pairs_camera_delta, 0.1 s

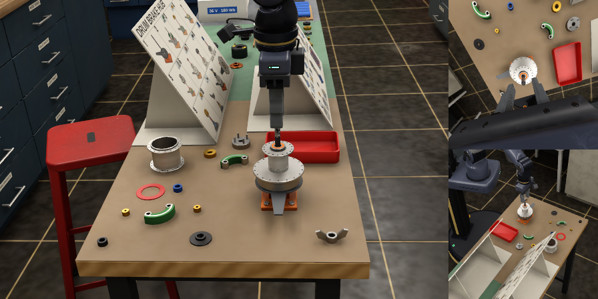R 89 -59 934, 6 87 49, 13 -49 86, 38. Camera 573, -7 -87 -48

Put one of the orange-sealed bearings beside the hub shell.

position x=+2 y=+27 z=+15 rotation rx=+0.0 ry=+0.3 rz=+0.1
